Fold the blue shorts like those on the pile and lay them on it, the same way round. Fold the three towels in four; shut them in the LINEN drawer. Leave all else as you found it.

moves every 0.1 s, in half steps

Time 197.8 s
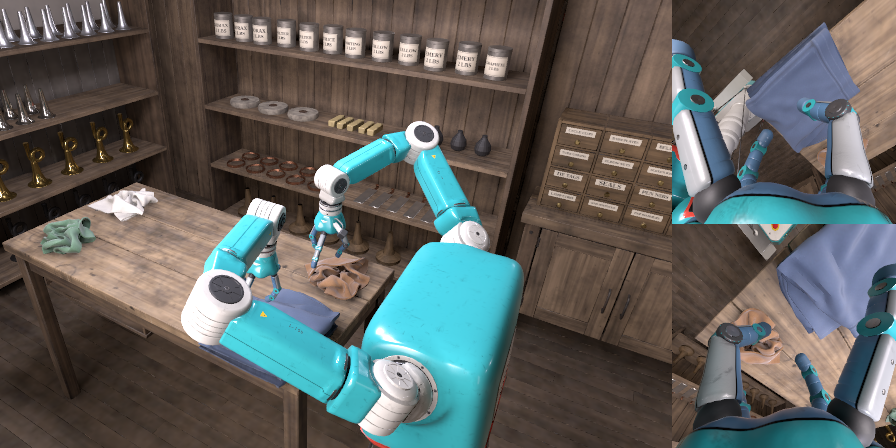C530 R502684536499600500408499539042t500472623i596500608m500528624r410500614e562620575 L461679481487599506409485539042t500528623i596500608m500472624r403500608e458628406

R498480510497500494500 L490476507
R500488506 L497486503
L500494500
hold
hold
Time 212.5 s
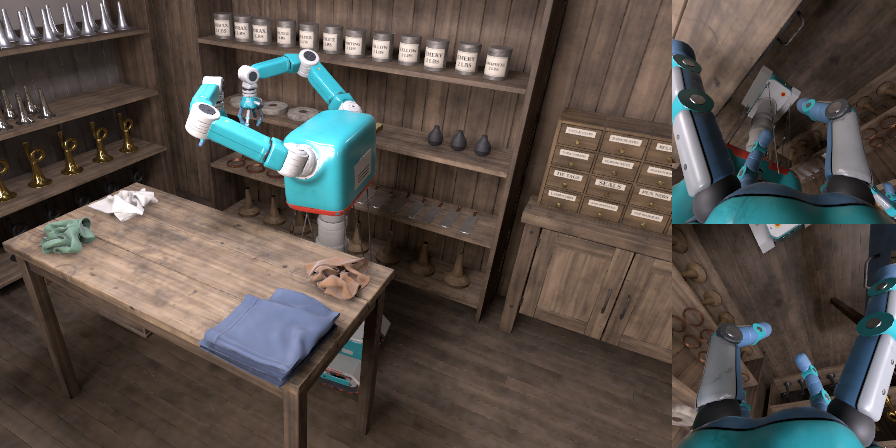C530 R412677774500600500400500504042t500472623i596500608m500528624r410500614e473620816 L390675713501600500415501552042t500528623i596500608m500472624r403500608e397631641

B518543477
hold
hold
hold
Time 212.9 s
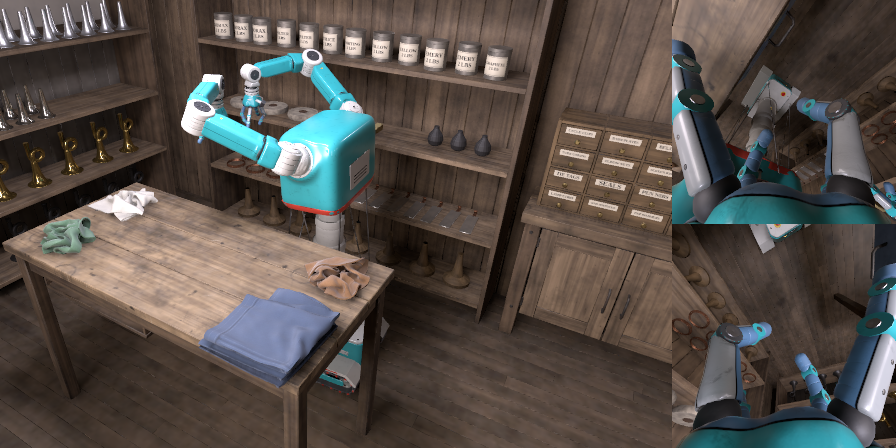C530 R415677779500600500400500509042t500472623i596500608m500528624r410500614e476620818 L390674719500600500418500557042t500528623i596500608m500472624r403500608e391631647

L497498497
hold
hold
hold
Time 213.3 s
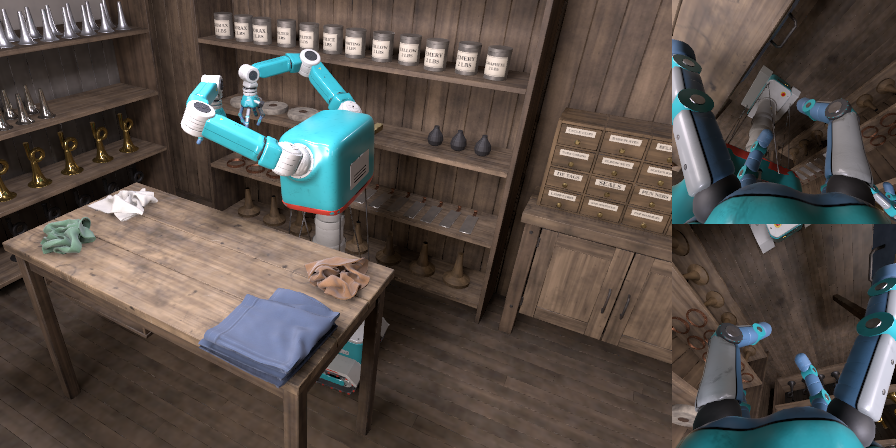C530 R413677778500600501400500507042t500472623i596500608m500528624r410500614e474620817 L389674717500600500417500556042t500528623i596500608m500472624r403500608e392631645

hold
hold
B500500500
B503500500
